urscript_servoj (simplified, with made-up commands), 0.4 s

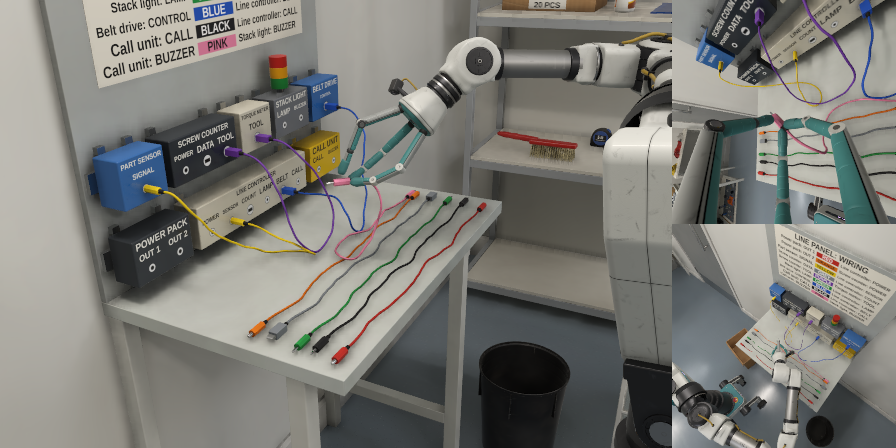R joints 93 77 -82 116 -77 44 -16, 577 -156 172, 49 59 -64, -41 -49 -77, 14, tips 0 -24 199, 8 2 197, -7 2 197. Torso joints 246. Base. Camera -56 759 584, 54 -73 -41, -81 -58 -4
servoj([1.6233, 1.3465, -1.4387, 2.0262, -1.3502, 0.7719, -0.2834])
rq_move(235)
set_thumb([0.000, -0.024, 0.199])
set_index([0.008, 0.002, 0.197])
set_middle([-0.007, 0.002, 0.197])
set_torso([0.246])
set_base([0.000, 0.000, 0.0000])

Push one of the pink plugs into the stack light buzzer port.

servoj([1.6430, 1.5267, -1.3797, 2.0387, -1.4746, 0.8194, -0.0635])
rq_move(255)
set_index([-0.003, 0.000, 0.194])
set_middle([0.003, 0.001, 0.194])
set_base([0.000, 0.000, -0.0003])
